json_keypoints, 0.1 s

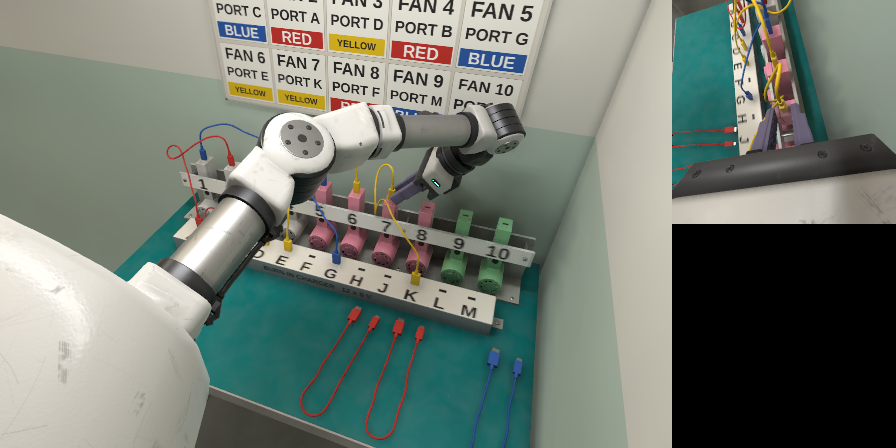R 872 -90 171, -2 67 -74, 100 4 1, 21. Base. Camera 186 -260 691, 69 31 -65, 40 -92 -1
{"arm": {"points": [874.6, -170.8, 260.2, 851.7, -91.2, 171.0, 892.4, -89.6, 171.2]}, "base": [0.0, 0.0, 0.000]}

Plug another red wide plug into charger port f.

{"arm": {"points": [874.4, -170.6, 264.8, 852.0, -92.3, 174.3, 892.7, -90.7, 174.8]}}
